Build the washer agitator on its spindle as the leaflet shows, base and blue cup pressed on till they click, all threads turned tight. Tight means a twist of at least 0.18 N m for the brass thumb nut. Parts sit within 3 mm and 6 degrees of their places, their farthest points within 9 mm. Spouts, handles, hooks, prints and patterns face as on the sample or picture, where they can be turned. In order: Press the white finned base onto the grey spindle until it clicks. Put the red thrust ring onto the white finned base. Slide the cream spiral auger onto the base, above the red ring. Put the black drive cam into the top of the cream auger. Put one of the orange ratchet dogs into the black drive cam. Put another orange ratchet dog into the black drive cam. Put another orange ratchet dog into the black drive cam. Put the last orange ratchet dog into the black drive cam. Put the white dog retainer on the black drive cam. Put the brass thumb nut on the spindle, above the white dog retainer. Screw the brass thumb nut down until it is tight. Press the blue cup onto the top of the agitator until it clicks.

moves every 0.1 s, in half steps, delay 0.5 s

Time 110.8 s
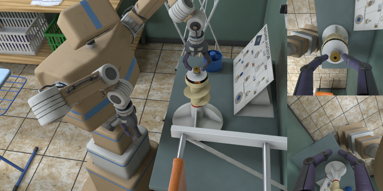C546 R457743435500600500430500571014t500485646i500515647e411661406 L526735511500600500600500492035t500526646i500474646e506659564

L497498502500384500500e501502497
L497498502500384500500e502504496
L498496501500382500500e498500497
L498498501499382498500
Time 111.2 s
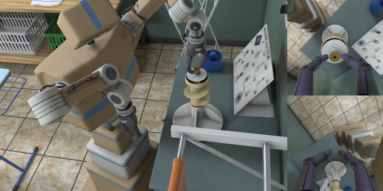C546 R457743435500600500430500571014t500485646i500515647e411661406 L526735511500600500573500568035t500526646i500474646e506659564

L498498501499384498500t500495500i500505500e506506499
L498498504500384500500
L498498504500392500500t500495500e501502497
L498504501500428500500t500495500i500505500
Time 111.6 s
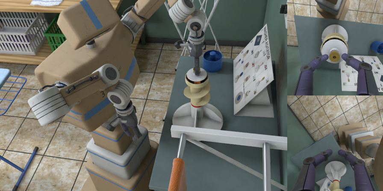C546 R457743435500600500430500571014t500485646i500515647e411661406 L526735511500600500499500600035t500526646i500474646e506659564

L498506501500472500500t500499500i500505500
Lt500492497i500511496
L498502501t500483493i500523490
Lt500476489i500532484
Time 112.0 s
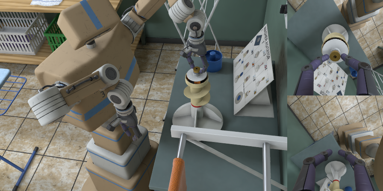C546 R457743435500600500430500571014t500485646i500515647e411661406 L526735511501600500425500566028t500522646i500477646e507660564

Lt500477490i500531485
L497500502500508500500
L498500501500546500500e493492500
L498498501500590500500i500531485
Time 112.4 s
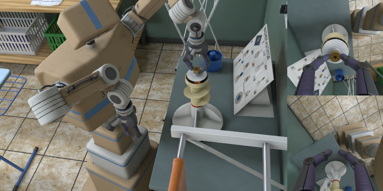C546 R457743435500600500430500571014t500485646i500515647e411661406 L526736511500600500408500538025t500521646i500479647e507660563

L498498501500614500500
L497498502500618500500
L497498502500618500500
L497498502500618500500e499500498
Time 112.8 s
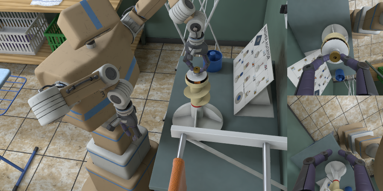C546 R457743435500600500430500571014t500485646i500515647e411661406 L526736511500600500408500540022t500519645i500480646e507660563

L497498502500616500500
L498498504500616500500e505506497
L496498505500616500500
L496498505500616500500e504504495
